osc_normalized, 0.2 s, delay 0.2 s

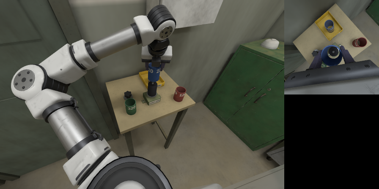R 663 -190 216, 41 -14 -90, -33 -95 0, 55. Camera 248 -21 499, 67 -18 -72, -26 -97 0

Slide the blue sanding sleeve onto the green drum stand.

[0.001, 0.001, -0.068, 0.000, 0.000, 0.000, 0.18]
